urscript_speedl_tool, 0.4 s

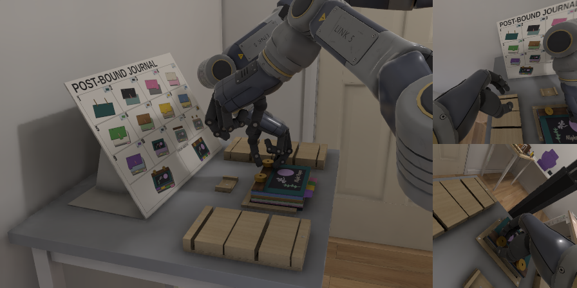R 110 358 863, 0 100 0, 100 0 0, 22, tips 15 25 125, 24 62 126, 6 60 126, -10 41 66, -21 39 59. L 31 222 678, 1 94 34, 100 -1 -1, 26, tips 15 -26 124, 24 -67 125, 6 -68 125, -10 -40 66, -21 -39 59. Base. Camera 414, -1 34 94, 100 3 0

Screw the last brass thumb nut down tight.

speedl(in_tool([0.003, -0.001, 0.002, 0.00, -0.01, 1.96]), a=5) # right
rq_move(243) # right
set_thumb([0.002, 0.035, -0.007]) # right
set_index([-0.002, -0.019, -0.004]) # right
set_middle([0.000, -0.008, -0.005]) # right
set_ring([0.000, 0.000, -0.008]) # right
set_little([0.000, 0.002, -0.005]) # right
speedl(in_tool([0.001, -0.001, 0.001, 0.00, 0.00, 0.00]), a=5) # left
rq_move(185) # left
set_thumb([0.000, 0.000, 0.000]) # left
set_index([0.000, 0.000, 0.000]) # left
set_middle([0.000, 0.000, 0.000]) # left
set_ring([0.000, 0.000, 0.000]) # left
set_little([0.000, 0.000, 0.000]) # left
set_base([0.000, 0.000, 0.000])
